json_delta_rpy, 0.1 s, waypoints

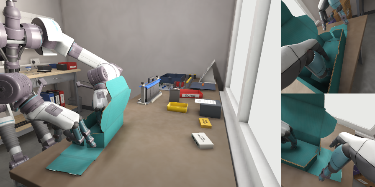R 724 -107 63, -11 29 -95, 94 33 0, 81, tips 22 -11 153, 22 126 154, 9 55 94. L 644 84 23, 0 0 -100, -84 54 0, 22, tips 21 -28 153, 22 -87 154, 8 -54 93. Base. Camera 1187 -389 364, -53 81 -26, 83 55 0

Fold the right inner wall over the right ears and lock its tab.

{"right": {"position": {"x": -0.9, "y": 7.9, "z": -6.2}, "grip": 0.57, "thumb": {"thumb_x": -1.0, "thumb_y": 9.6, "thumb_z": 0.5}, "index": {"index_x": -1.0, "index_y": -6.6, "index_z": 0.5}, "middle": {"middle_x": 0.1, "middle_y": -0.2, "middle_z": -0.5}}, "left": {"position": {"x": -1.4, "y": 0.6, "z": -15.0}, "rotation": {"roll": 0.4, "pitch": 0.5, "yaw": -0.1}, "grip": 0.21, "thumb": {"thumb_x": 0.0, "thumb_y": 1.3, "thumb_z": 0.7}, "index": {"index_x": -1.0, "index_y": -4.3, "index_z": 1.2}, "middle": {"middle_x": 0.1, "middle_y": -0.1, "middle_z": -0.4}}, "base": {"forward": 0.3, "left": -0.2, "turn_left": 0.0}}
